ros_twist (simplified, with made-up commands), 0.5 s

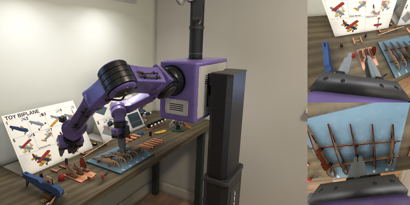R 410 80 55, -12 0 -99, 0 -100 0, 2. L 430 418 157, 64 -30 -71, -43 -91 0, 40. Base. Camera -497 1136 628, 55 -81 -22, -83 -56 1

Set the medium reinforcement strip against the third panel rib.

right_twist: {linear: {x: 0.000, y: 0.000, z: 0.001}, angular: {x: 0.00, y: 0.00, z: 0.00}}
right_gripper: {position: 0.020}
left_twist: {linear: {x: 0.000, y: 0.000, z: 0.000}, angular: {x: 0.00, y: 0.00, z: 0.00}}
left_gripper: {position: 0.040}
cmd_vel: {linear: {x: 0.000, y: 0.000}, angular: {z: 0.000}}
